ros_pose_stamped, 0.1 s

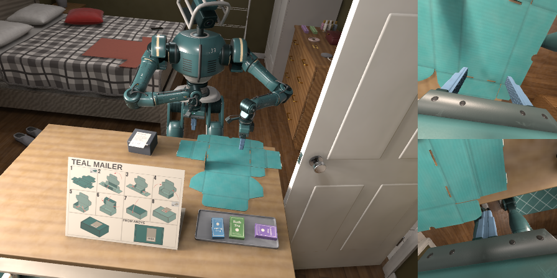R 303 -26 74, 0 0 -100, -16 -99 0, 0. L 436 213 87, -1 -1 -100, -98 18 1, 84. Base. Camera 1552 -88 973, -78 9 -61, 7 100 7
right_pose: {position: {x: 0.3031, y: -0.0256, z: 0.0744}, orientation: {x: 0.997, y: -0.082, z: 0.001, w: 0.001}}
right_gripper: {position: 0.0000}
left_pose: {position: {x: 0.4362, y: 0.2129, z: 0.0874}, orientation: {x: 0.642, y: -0.767, z: -0.001, w: 0.006}}
left_gripper: {position: 0.0844}
base: {forward: 0.0000, left: 0.0000, turn_left: 0.000}

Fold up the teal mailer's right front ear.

right_pose: {position: {x: 0.3013, y: -0.0230, z: 0.0304}, orientation: {x: 0.997, y: -0.082, z: 0.001, w: 0.002}}
right_gripper: {position: 0.0003}
left_pose: {position: {x: 0.4388, y: 0.2147, z: 0.0464}, orientation: {x: 0.642, y: -0.767, z: -0.001, w: 0.006}}
